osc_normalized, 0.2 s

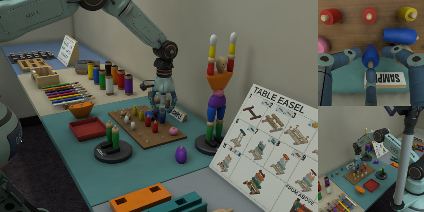R 583 182 63, -1 -1 -100, 23 97 -1, 40, tips 0 -27 147, 24 14 147, -25 15 146. Base. Camera 318 -963 593, 20 90 -40, 98 -20 2

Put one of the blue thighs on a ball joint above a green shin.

[-0.001, 0.000, -0.026, 0.000, 0.000, 0.000, 0.56, 0.000, 0.023, 0.000, -0.016, -0.009, 0.000, 0.013, -0.007, 0.000, 0.000, 0.000, 0.000]
